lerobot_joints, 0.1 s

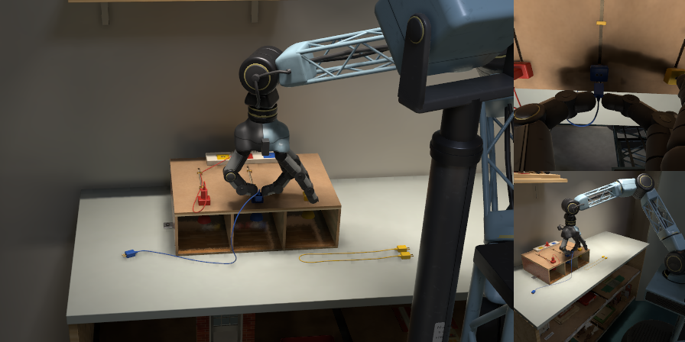R joints 23 42 72 98 138 -72 -26, 652 271 143, 0 0 -100, -9 -100 0, 6, tips 0 -17 158, 30 110 168, 0 13 161, -30 110 168. Torso joints 381. Base. Camera -853 616 985, 87 -19 -45, -21 -98 2
{"j1.pos": 23.2, "j2.pos": 42.2, "j3.pos": 72.0, "j4.pos": 97.9, "j5.pos": 137.9, "j6.pos": -71.8, "j7.pos": -26.4, "grip.pos": 4, "thumb_x.pos": 0.0, "thumb_y.pos": -16.8, "thumb_z.pos": 158.1, "index_x.pos": 30.3, "index_y.pos": 109.5, "index_z.pos": 168.0, "middle_x.pos": 0.0, "middle_y.pos": 12.9, "middle_z.pos": 160.7, "ring_x.pos": -30.3, "ring_y.pos": 109.7, "ring_z.pos": 168.2, "t1.pos": 380.7, "forward.pos": 0.0, "left.pos": 0.0, "turn_left.pos": 0.0}

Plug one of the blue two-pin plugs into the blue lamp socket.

{"j1.pos": 23.5, "j2.pos": 41.7, "j3.pos": 72.5, "j4.pos": 97.7, "j5.pos": 138.3, "j6.pos": -72.4, "j7.pos": -26.6, "grip.pos": 0, "thumb_x.pos": 0.0, "thumb_y.pos": -14.8, "thumb_z.pos": 157.1, "index_x.pos": 30.3, "index_y.pos": 109.0, "index_z.pos": 168.8, "middle_x.pos": 0.0, "middle_y.pos": 8.9, "middle_z.pos": 158.7, "ring_x.pos": -30.3, "ring_y.pos": 109.8, "ring_z.pos": 168.1, "t1.pos": 380.7, "forward.pos": 0.1, "left.pos": 0.0, "turn_left.pos": 0.0}
